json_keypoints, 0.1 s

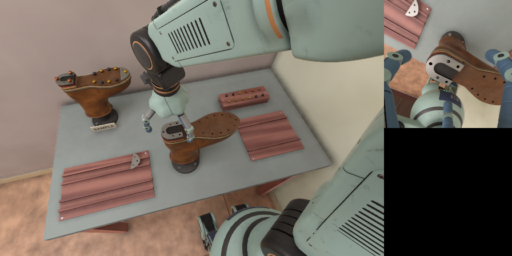R 323 179 293, 0 0 -100, 2 -100 0, 124, tips 0 -69 147, 61 35 147, -60 35 147. Base. Head -14 60. Camera 38 194 747, 49 -12 -86, -24 -97 0
{"arm": {"points": [323.8, 179.3, 412.6, 322.3, 251.1, 292.6, 324.5, 107.5, 292.6], "thumb": [0.0, -69.3, 147.0], "index": [61.0, 35.3, 147.2], "middle": [-60.4, 34.6, 147.0]}, "base": [0.0, 0.0, 0.000], "head": [-0.246, 1.043]}

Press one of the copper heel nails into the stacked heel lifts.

{"arm": {"points": [340.1, 153.6, 423.6, 336.5, 217.7, 303.6, 342.9, 89.5, 303.6], "thumb": [0.0, -65.1, 146.3], "index": [52.0, 30.3, 147.2], "middle": [-50.4, 29.6, 147.0]}, "base": [-0.2, 0.0, 0.000]}
